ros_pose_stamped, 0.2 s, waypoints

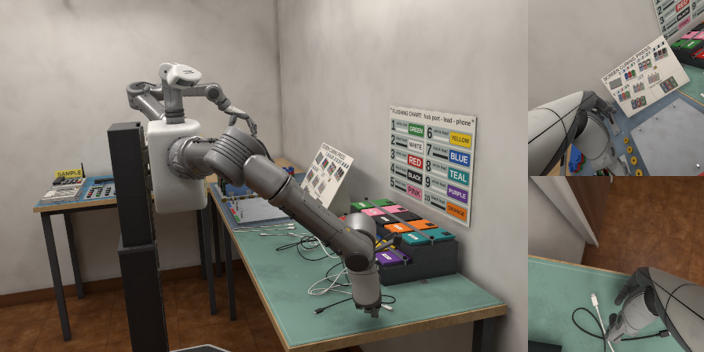R 480 -580 45, 38 68 -63, -21 -59 -78, 7, tips 17 34 122, 18 69 124, 7 47 80, -11 44 71. L 355 448 333, 0 0 -100, -100 0 0, 104, tips 9 10 133, 25 -112 135, 6 -113 135, -11 -113 131. Base. Camera -4 -1508 633, 22 95 -24, 97 -24 -5
right_pose: {position: {x: 0.4803, y: -0.5801, z: 0.0450}, orientation: {x: -0.883, y: 0.181, z: -0.132, w: 0.412}}
right_gripper: {position: 0.0074}
right_thumb: {thumb_x: 0.0170, thumb_y: 0.0343, thumb_z: 0.1221}
right_index: {index_x: 0.0179, index_y: 0.0688, index_z: 0.1240}
right_middle: {middle_x: 0.0071, middle_y: 0.0470, middle_z: 0.0801}
right_ring: {ring_x: -0.0107, ring_y: 0.0435, ring_z: 0.0712}
left_pose: {position: {x: 0.3554, y: 0.4476, z: 0.3333}, orientation: {x: -0.707, y: 0.707, z: 0.002, w: 0.000}}
left_gripper: {position: 0.1037}
left_thumb: {thumb_x: 0.0088, thumb_y: 0.0099, thumb_z: 0.1331}
left_index: {index_x: 0.0249, index_y: -0.1124, index_z: 0.1348}
left_middle: {middle_x: 0.0065, middle_y: -0.1126, middle_z: 0.1353}
left_ring: {ring_x: -0.0114, ring_y: -0.1132, ring_z: 0.1313}
base: {forward: 0.0000, left: 0.0000, turn_left: 0.000}

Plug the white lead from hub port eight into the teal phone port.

right_pose: {position: {x: 0.4771, y: -0.5788, z: 0.0466}, orientation: {x: -0.924, y: 0.181, z: -0.116, w: 0.316}}
right_gripper: {position: 0.0067}
right_thumb: {thumb_x: 0.0173, thumb_y: 0.0337, thumb_z: 0.1224}
right_index: {index_x: 0.0177, index_y: 0.0681, index_z: 0.1238}
right_middle: {middle_x: 0.0070, middle_y: 0.0471, middle_z: 0.0799}
right_ring: {ring_x: -0.0107, ring_y: 0.0437, ring_z: 0.0710}
left_pose: {position: {x: 0.3556, y: 0.4474, z: 0.3332}, orientation: {x: -0.707, y: 0.707, z: 0.001, w: -0.001}}
base: {forward: 0.0000, left: 0.0001, turn_left: 0.000}
